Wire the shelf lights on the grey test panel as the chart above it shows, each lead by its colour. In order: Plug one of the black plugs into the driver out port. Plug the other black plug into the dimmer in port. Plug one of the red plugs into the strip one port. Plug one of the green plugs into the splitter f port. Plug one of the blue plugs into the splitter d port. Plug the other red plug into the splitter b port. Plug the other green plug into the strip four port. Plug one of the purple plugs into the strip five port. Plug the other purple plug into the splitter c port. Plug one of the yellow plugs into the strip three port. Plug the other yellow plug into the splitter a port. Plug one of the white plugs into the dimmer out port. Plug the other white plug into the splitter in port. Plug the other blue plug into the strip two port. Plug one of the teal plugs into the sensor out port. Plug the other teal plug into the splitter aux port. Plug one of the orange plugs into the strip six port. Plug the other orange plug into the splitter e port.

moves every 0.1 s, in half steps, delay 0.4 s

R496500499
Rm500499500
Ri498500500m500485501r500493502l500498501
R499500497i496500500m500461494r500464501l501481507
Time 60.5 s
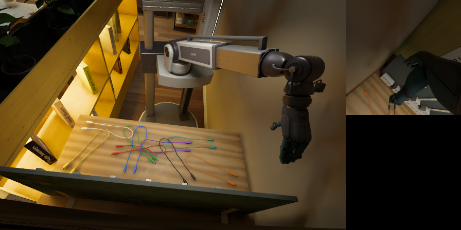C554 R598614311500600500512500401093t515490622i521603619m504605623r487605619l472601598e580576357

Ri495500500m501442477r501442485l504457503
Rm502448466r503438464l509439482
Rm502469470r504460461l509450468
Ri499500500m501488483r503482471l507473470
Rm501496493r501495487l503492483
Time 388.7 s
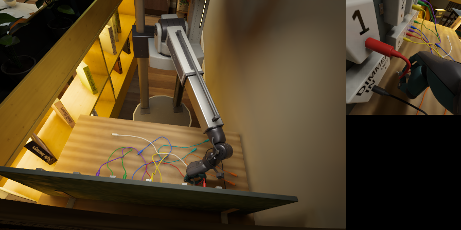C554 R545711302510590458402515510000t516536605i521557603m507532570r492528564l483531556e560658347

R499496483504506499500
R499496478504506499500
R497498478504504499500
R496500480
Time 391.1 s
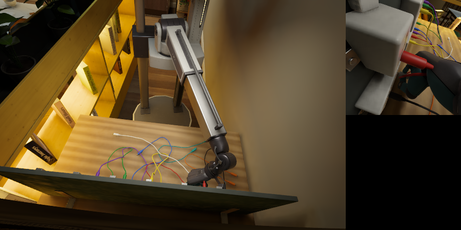C554 R545710293508591460402515514000t516537605i519557604m507532569r492528564l483531556e561658336

R496506482
R496506480
R496504482
R498504482
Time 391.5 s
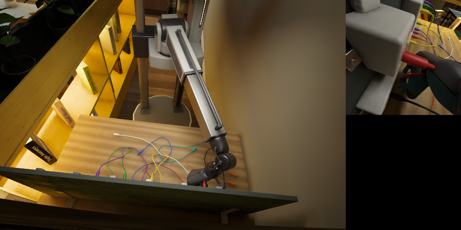C554 R545710293508591460402515514000t516537605i519557604m507532570r492528564l483531556e561658335

R496504480
hold
hold
R498504489503502499500
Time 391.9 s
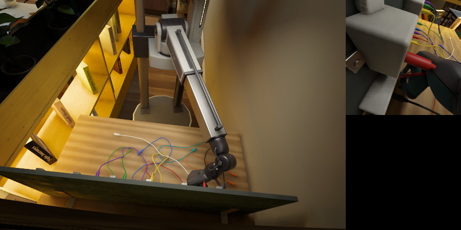C554 R545710292508591459402515514000t515537605i519557604m507532570r492528564l483531556e560658335

R499504496498502499500
R498504499497502501500
R497504501497502501500
R498502499500502500500
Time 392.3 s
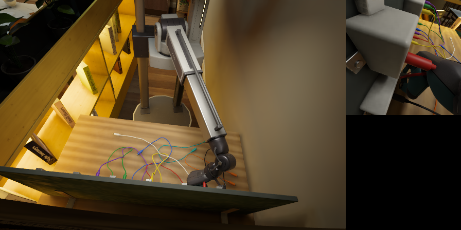C554 R545710291508590458402515514000t514538605i519557604m507532570r492528564l483531556e560659335

hold
R496502499
hold
Rt507527478m500500501l500500501
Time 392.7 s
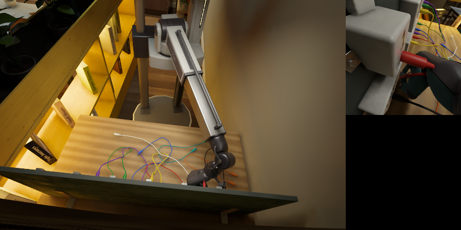C554 R545710292507588453402515513000t515538605i519557604m507532570r492528564l483531556e561659338

Rt505520484i504482485m500500503r499500502l500500502
Rt503504494i501497496m500501510r499502509l500501509
Rt502493499i498508501m500502511r499501508l499501512
Rt502490501i498511502m500502509l500501511
Rt502489502i498511502m500503509r500501503l500501506
Rt502492500i499506501r500501503l501501504
